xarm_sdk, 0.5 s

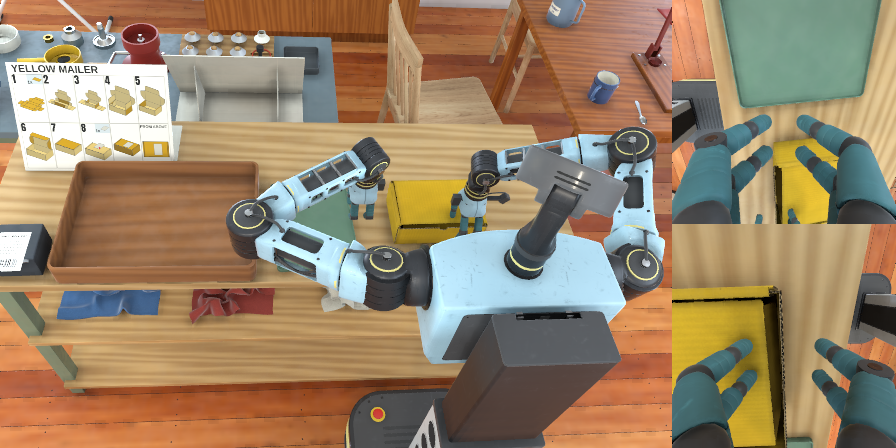R 412 -54 91, 1 0 -100, -100 1 -1, 61, tips 19 -39 131, 19 38 131, -19 38 131, -19 -37 131. L 414 231 167, 17 0 -98, 98 1 17, 24, tips 19 20 131, 19 -20 131, -19 -20 131, -19 20 131. Base. Camera -476 421 1275, 60 -9 -79, -7 -100 7
right.set_servo_cartesian([411.7, -53.8, 90.7, -179.5, -0.1, -90.3])
right.set_gripper_position(461)
right.move_thumb(18.5, -38.7, 131.2)
right.move_index(18.6, 38.1, 130.9)
right.move_middle(-18.6, 38.2, 131.1)
right.move_ring(-18.6, -37.4, 131.1)
left.set_servo_cartesian([414.2, 230.9, 166.9, 170.1, 0.0, 90.3])
left.set_gripper_position(180)
left.move_thumb(18.7, 19.9, 130.9)
left.move_index(18.6, -20.0, 130.7)
left.move_middle(-18.6, -19.9, 130.9)
left.move_ring(-18.6, 20.3, 130.6)
base.move(0.0, 0.0, 0.0)

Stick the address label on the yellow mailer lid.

right.set_servo_cartesian([414.7, -76.2, 139.2, -180.1, -0.1, -90.2])
right.set_gripper_position(274)
right.move_thumb(18.1, -25.8, 131.3)
right.move_index(18.6, 24.7, 131.0)
right.move_middle(-18.6, 24.8, 131.2)
right.move_ring(-18.6, -22.4, 131.2)
left.set_servo_cartesian([414.6, 230.8, 166.8, 170.1, 0.0, 90.3])
left.set_gripper_position(181)
left.move_index(18.6, -20.5, 130.7)
left.move_middle(-18.6, -20.4, 130.8)
left.move_ring(-18.6, 20.3, 130.5)
base.move(-0.1, 0.0, 0.0)
